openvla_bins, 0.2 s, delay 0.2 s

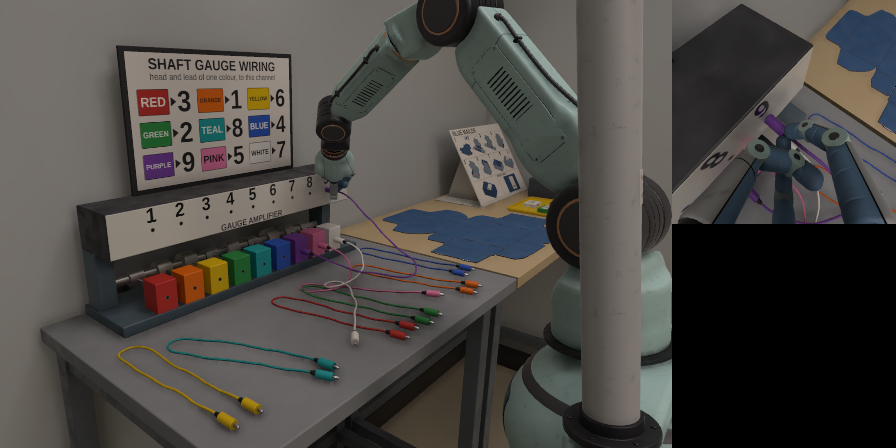R -4 -87 1274, 0 51 86, 85 45 -26, 16, tips 0 28 100, 8 5 143, -9 5 143. Base. Camera 1295, 1 -96 -27

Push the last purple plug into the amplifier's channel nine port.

131 129 127 128 128 128 1 128 128 130 128 128 128 128 128 128 128 128 128
